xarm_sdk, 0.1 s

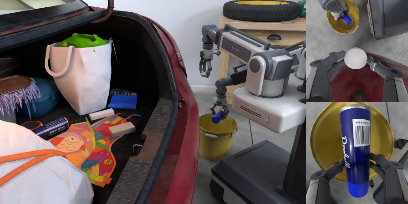R 537 -67 323, 0 -3 -100, -89 -46 1, 48, tips 0 -32 145, 12 33 146, -12 33 146. L 482 137 689, 0 2 -100, -95 32 0, 47, tips 0 30 145, 12 -34 146, -12 -34 146. Camera -618 1126 1193, 78 -45 -43, -51 -86 -2
right.set_servo_cartesian([537.3, -67.1, 323.4, 179.4, -1.5, -62.7])
right.set_gripper_position(325)
right.move_thumb(0.0, -32.2, 145.1)
right.move_index(11.5, 33.3, 146.5)
right.move_middle(-11.5, 32.9, 146.5)
left.set_servo_cartesian([482.4, 136.6, 688.8, 179.7, 1.2, -108.6])
left.set_gripper_position(316)
left.move_thumb(0.0, 30.1, 144.9)
left.move_index(11.5, -34.0, 146.4)
left.move_middle(-11.5, -33.6, 146.5)

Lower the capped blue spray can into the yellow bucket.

right.set_servo_cartesian([537.1, -66.9, 324.4, 179.4, -1.6, -62.7])
right.set_gripper_position(224)
right.move_thumb(0.0, -2.7, 134.3)
right.move_index(11.5, 8.8, 139.9)
right.move_middle(-11.5, 8.7, 139.6)
left.set_servo_cartesian([482.4, 132.2, 684.4, 179.7, 0.9, -109.1])
left.set_gripper_position(215)
left.move_thumb(0.0, 14.8, 140.7)
left.move_index(11.5, -20.0, 144.0)
left.move_middle(-11.5, -21.6, 144.4)
